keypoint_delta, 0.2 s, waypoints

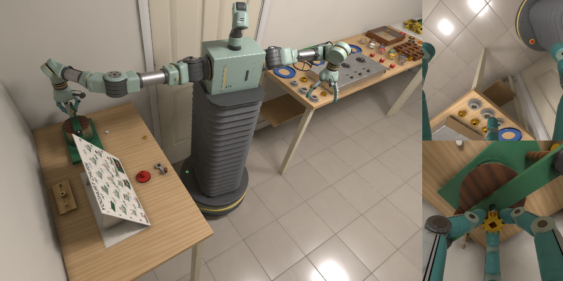R -614 901 974, 0 100 0, -60 0 -80, 19, tips 0 -18 146, 15 9 147, -14 9 146. L 648 826 1148, 0 100 -1, -94 0 -35, 142, tips 0 82 147, 71 -41 147, -71 -41 147. Base. Camera 1113, 5 73 68, 100 -7 0

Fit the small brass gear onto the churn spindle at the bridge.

R500499499493501491511501514t500513493i481489489m518491490 L500500500499500501499500501 B501500500
